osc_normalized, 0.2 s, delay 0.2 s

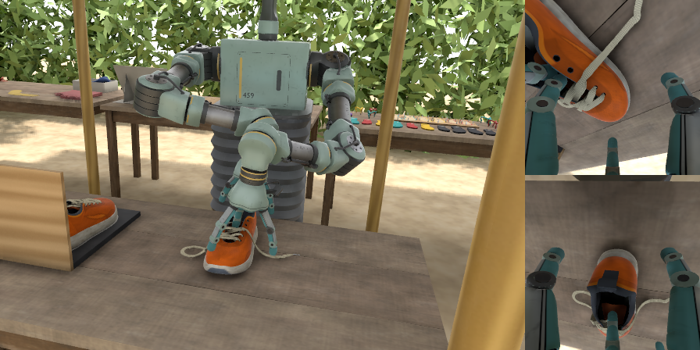R 380 -1 71, 1 -15 -99, 53 84 -12, 142, tips 0 -82 147, 71 41 147, -69 40 148. L 552 21 69, 0 -15 -99, 20 97 -14, 142, tips 0 82 146, 68 -40 148, -71 -41 147. Base. Camera 1448 172 535, -94 -11 -32, -13 99 5

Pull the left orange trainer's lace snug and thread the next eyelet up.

[-0.005, 0.003, 0.054, 0.016, -0.003, 0.002, -1.00, 0.000, 0.000, 0.000, 0.000, 0.000, 0.000, 0.000, 0.000, 0.000, 0.000, 0.006, 0.060, 0.021, 0.003, 0.001, -1.00, 0.000, 0.000, 0.000, 0.003, -0.001, -0.007, 0.000, 0.000, 0.000, 0.000, 0.000, 0.000]
